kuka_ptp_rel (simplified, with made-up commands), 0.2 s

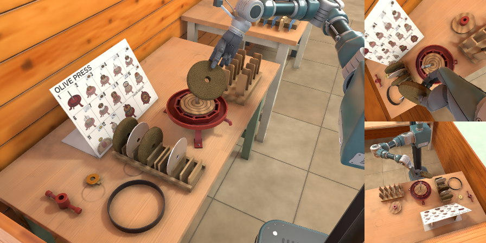R joints 107 72 -95 113 104 -65 122, 513 -168 303, 14 88 -45, 38 -47 -80, 16, tips 15 30 124, 23 62 125, 6 62 125, -10 42 56, -22 42 51. Torso joints 630. Base. Camera 319 700 838, 24 -71 -67, -94 -33 1

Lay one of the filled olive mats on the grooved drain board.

PTP_REL {A1 -1.41, A2 1.60, A3 1.11, A4 -4.68, A5 7.28, A6 -1.08, A7 -3.34}
GRIP(1.9)
SET_thumb({thumb_x -2.2, thumb_y 0.4, thumb_z 0.6})
